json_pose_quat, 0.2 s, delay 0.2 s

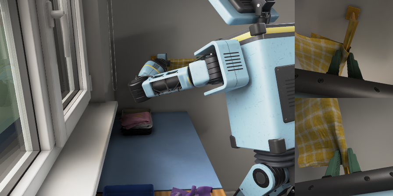R 598 -70 1130, 100 2 -3, 3 -1 100, 18. L 676 120 1131, 78 -63 -4, 4 -1 100, 17. Base. Camera -768 917 1416, 87 -40 -30, -43 -90 -3
{"right": {"position": [0.598, -0.070, 1.130], "rotation": [0.484, 0.505, 0.512, 0.499], "gripper": 0.018}, "left": {"position": [0.676, 0.120, 1.131], "rotation": [0.628, 0.648, 0.313, 0.295], "gripper": 0.017}, "base": [0.000, 0.000, 0.000]}

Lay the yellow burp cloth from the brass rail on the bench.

{"right": {"position": [0.593, -0.067, 1.130], "rotation": [0.483, 0.505, 0.513, 0.499], "gripper": 0.014}, "left": {"position": [0.673, 0.122, 1.131], "rotation": [0.630, 0.646, 0.311, 0.297], "gripper": 0.009}}
